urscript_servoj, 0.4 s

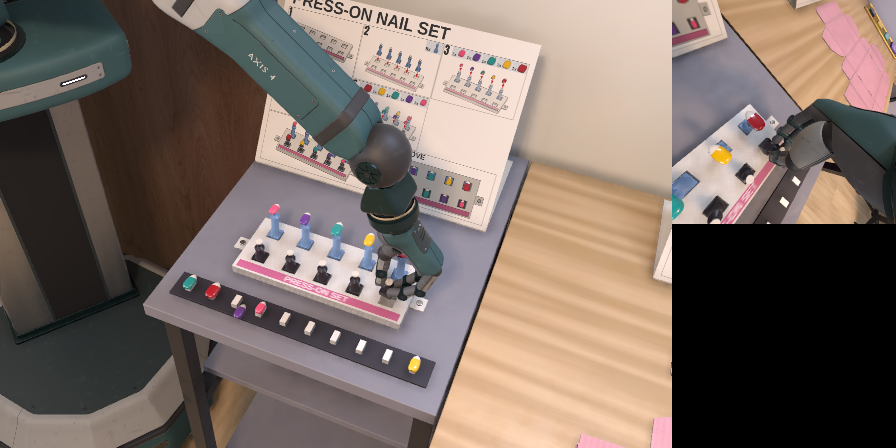R joints -35 66 62 36 -7, 594 386 43, -25 -26 -93, 71 61 -36, 7, tips 15 33 124, 24 57 125, 6 53 126. Torso joints 650. Base. Camera 1100 -26 828, -59 37 -72, 51 86 2
servoj([-0.6091, 1.1476, 1.0781, 0.6364, -0.1219])
rq_move(237)
set_thumb([0.015, 0.033, 0.124])
set_index([0.024, 0.057, 0.125])
set_middle([0.006, 0.053, 0.126])
set_torso([0.650])
set_base([0.000, 0.000, 0.0000])

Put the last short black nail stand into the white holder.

servoj([-0.6084, 1.1034, 1.1755, 0.5127, -0.1977])
rq_move(255)
set_thumb([0.015, 0.036, 0.124])
set_index([0.023, 0.056, 0.125])
set_middle([0.006, 0.051, 0.125])
